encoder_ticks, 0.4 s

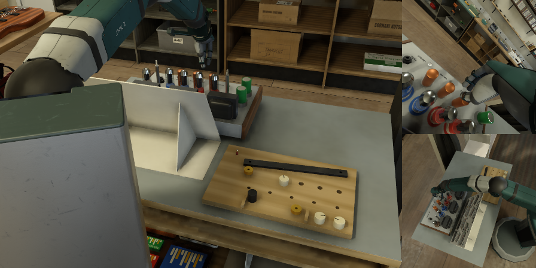R joints 31 70 54 18 0, 721 -375 174, 0 0 -100, 86 -51 1, 12, tips 15 33 124, 24 60 126, 6 60 125. Torso joints 789. Base. Camera -492 -138 767, 80 -14 -59, -20 -98 -3
2397,2848,2665,2255,2046,12,15,33,124,24,60,126,6,60,125,789,0,0,2048

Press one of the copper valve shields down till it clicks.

2327,2874,2633,2259,2044,5,15,37,124,24,57,125,6,57,125,789,0,0,2048
